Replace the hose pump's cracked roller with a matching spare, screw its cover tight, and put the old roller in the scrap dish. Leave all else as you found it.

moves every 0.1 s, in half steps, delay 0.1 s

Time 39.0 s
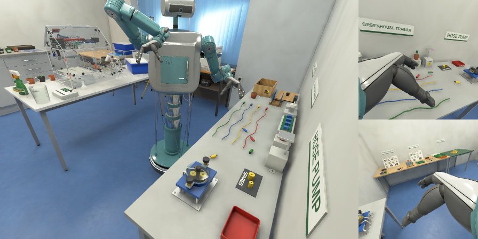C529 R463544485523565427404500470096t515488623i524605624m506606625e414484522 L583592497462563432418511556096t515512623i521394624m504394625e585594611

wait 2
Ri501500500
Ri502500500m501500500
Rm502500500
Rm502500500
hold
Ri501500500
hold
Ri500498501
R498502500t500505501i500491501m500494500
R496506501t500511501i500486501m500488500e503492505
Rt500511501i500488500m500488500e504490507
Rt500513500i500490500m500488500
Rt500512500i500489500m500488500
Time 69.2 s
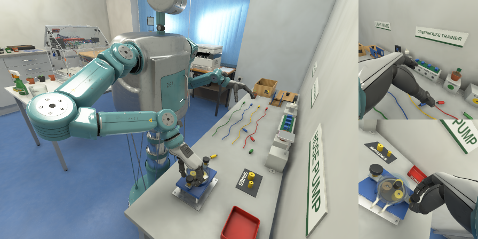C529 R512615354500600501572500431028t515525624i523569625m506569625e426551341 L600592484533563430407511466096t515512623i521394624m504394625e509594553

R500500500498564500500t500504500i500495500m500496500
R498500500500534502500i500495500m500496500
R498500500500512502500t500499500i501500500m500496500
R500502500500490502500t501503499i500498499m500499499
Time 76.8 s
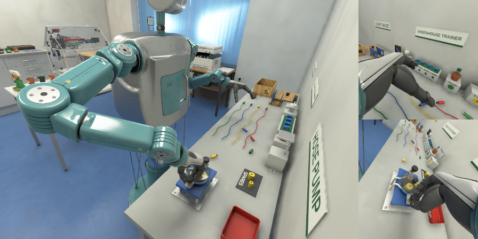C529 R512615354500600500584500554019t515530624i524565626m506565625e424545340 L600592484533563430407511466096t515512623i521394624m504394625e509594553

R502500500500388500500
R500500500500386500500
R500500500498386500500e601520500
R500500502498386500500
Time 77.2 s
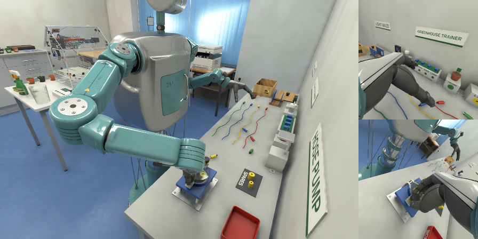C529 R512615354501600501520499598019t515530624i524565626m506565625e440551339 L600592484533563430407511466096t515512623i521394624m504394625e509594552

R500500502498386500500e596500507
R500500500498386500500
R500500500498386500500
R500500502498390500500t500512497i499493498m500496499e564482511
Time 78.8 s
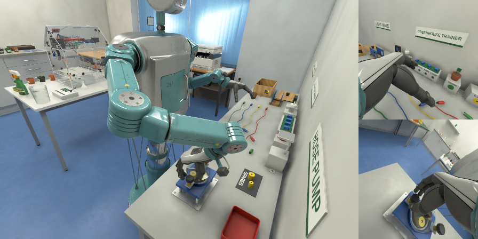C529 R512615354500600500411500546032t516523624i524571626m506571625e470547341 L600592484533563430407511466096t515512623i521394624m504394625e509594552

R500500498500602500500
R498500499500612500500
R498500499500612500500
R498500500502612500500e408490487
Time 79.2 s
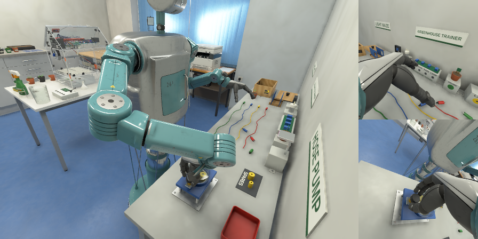C529 R512615354500600499465501594032t516523624i524571626m506571625e460548339 L600592484533563430406511466096t515512623i521394624m504394625e509594552

R500500500502612500500
R500500500500612498500
R498500500500610498500
R498498500501608498500
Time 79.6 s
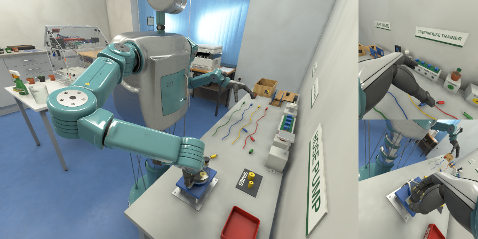C529 R512615354500600499544501590032t516523624i524571626m506571625e441546337 L600592484533563430406511466096t515512623i521394624m504394625e509594553

R498500500501600498500
R499500502500584500500
R499498502500572500500
R500500502502568500500
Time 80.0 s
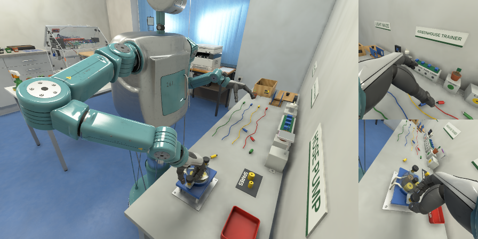C529 R512615353499600499590501543032t516523624i524571626m506571625e426542339 L600592484533563430406511466096t515512623i521394624m504394625e509594552

R499500502502566500500
R499500502500568500500
R500500502500568498500e491518506
R502500500500578498500e499536506
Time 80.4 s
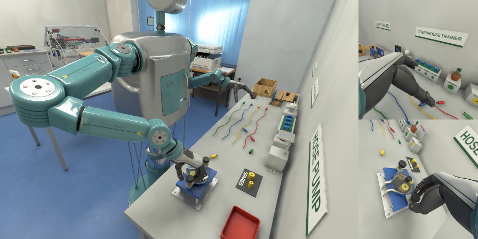C529 R512615354499600500600501497032t516523624i524571626m506571625e421541341 L600592484533563430407511466096t515512623i521394624m504394625e509594552

R502500500500592500500
R503498497500606498500t500506500i500494500m500496501
R504498499500612498500
R502500500498600500500i500494500m500495500
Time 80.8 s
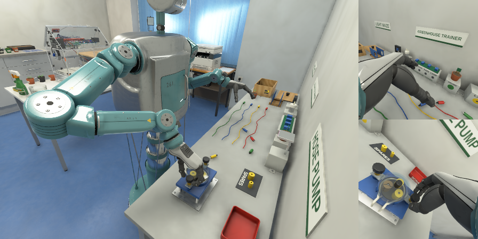C529 R512615354500600501576500435028t516526624i524568626m506569625e425550341 L600592484533563430407511466096t515512623i521394624m504394625e509594552

R500500500498572500500t499504500i500498500m500494500
R500500500498542500500t500499500m500494500
R498500500500518502500t500502499i499497499m500499499
R500502500500498502500t501508498i499494498m500497498
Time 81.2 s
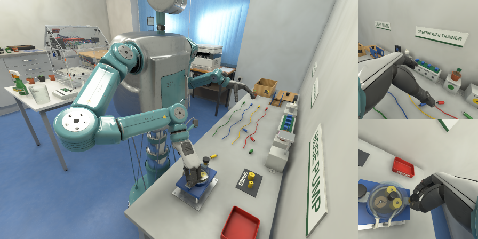C529 R512615354501600500539499408022t515527625i524565626m506565626e436561343 L600592484533563430407511466096t515512623i521394624m504394625e509594552

R500502500500480500500t502514496i499491498m500495497
R498500500500454500500i499492498
R498500500500420500500t501510497i499494498m500496498
R500500500500396500500t501511497i498493498
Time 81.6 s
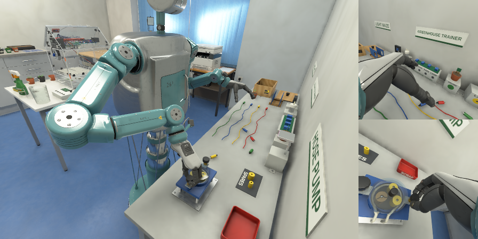C529 R512615354500600500559500419020t516529624i525564626m506564625e433558342 L600592484533563430407511466096t515512623i521394624m504394625e509594553

R498500500500386502500t501512497i498492498m500495498
R498500500500392500500t501513497i498491498
R498500500501410498500t501514496i499490497m500494498
R498500500502424500500
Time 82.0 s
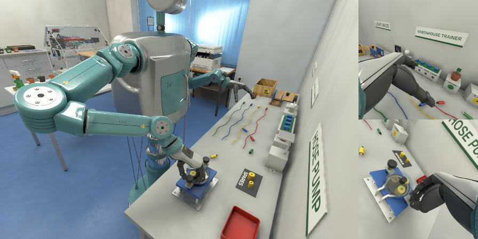C529 R512615354499600500598500482019t516530624i524565626m506565625e421546342 L600592484533563430407511466096t515512623i521394624m504394625e509594553

R500500500500428500500e511486493
R500500500500428500500
R500500500500430500500
R500500500500426500500
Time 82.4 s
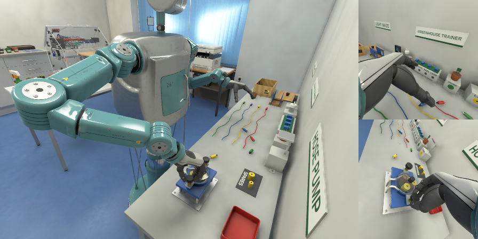C529 R512615354500600500594500533019t515530624i525565626m506565625e422543341 L600592484533563430407511466096t515512623i521394624m504394625e509594553

R500500500500412500500
R500500500500396500500
R500500500500388500500
R500500500500386500500
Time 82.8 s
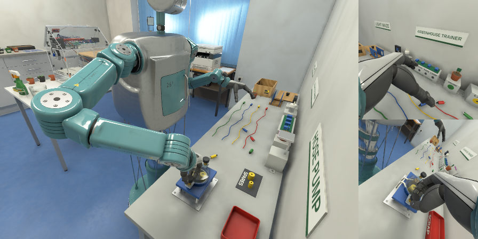C529 R512615354500600500554500584019t515530624i525564625m506565625e432547339 L600592484533563430407511466096t515512623i521394624m504394625e509594553

R500500502500386500500e601518500
R499500502498386500500
R499500502498386500500e597500509
R498500500498386500500
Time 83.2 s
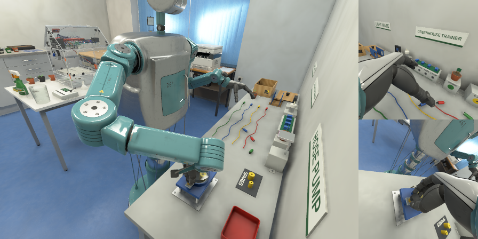C529 R512615354501600500476500597019t515530624i525564625m506564625e452552339 L600592484533563430407511466096t515512623i521394624m504394625e509594552

R498500500498386500500e576492514
R498500500498392500500t502511497i498494498m500496498e564480511
R500498500498416500500t501504499i499498499m500499499
R498498500498446500500t500499500i500501500m500501500e525480502
